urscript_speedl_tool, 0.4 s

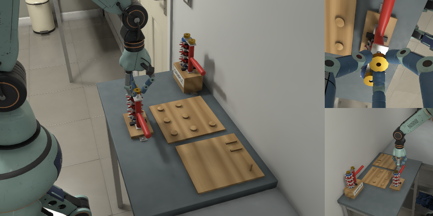R -83 598 876, 0 100 0, -100 0 -4, 21, tips 0 -18 146, 16 9 146, -16 9 147. Base. Camera 771, 0 61 79, 100 0 0

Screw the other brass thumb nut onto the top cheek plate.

speedl(in_tool([-0.002, -0.001, 0.006, 0.00, 0.00, 0.00]), a=5)
rq_move(244)
set_thumb([0.000, 0.000, 0.000])
set_index([0.000, 0.000, 0.000])
set_middle([0.000, 0.000, 0.000])
set_base([0.000, 0.000, 0.000])
